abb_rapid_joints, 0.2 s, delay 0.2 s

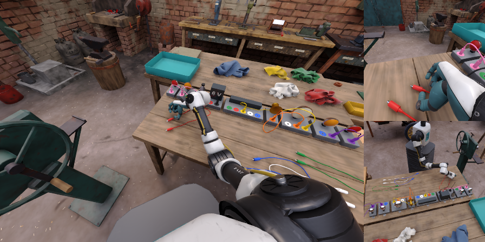R joints 29 14 93 46 -82 7, 572 -189 834, -10 52 -85, 98 19 0, 22, tips 17 21 107, 17 73 108, 6 43 74, -10 40 66, -21 39 59. Torso joints 297. Base. Camera 100 -36 1390, 57 -27 -78, -39 -92 3
MoveAbsJ [29.2,14.2,92.9,46.1,-81.8,6.6], vmax, fine, tool0;
g_MoveTo 22.1;
Set_thumb [16.6,20.8,106.6];
Set_index [17.0,72.6,107.7];
Set_middle [6.4,43.3,74.2];
Set_ring [-10.1,40.4,66.2];
Set_little [-21.1,39.3,59.4];
Set_torso [296.6];
Set_base [0.0,0.0,0.0];

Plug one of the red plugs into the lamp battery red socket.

MoveAbsJ [26.6,10.9,90.7,42.5,-77.9,3.7], vmax, fine, tool0;
g_MoveTo 19.2;
Set_thumb [16.9,20.5,106.6];
Set_index [17.3,69.2,107.7];
Set_middle [6.5,43.3,74.3];
Set_ring [-10.2,40.3,65.5];
Set_little [-20.7,39.3,59.6];
Set_base [0.1,0.0,0.0];
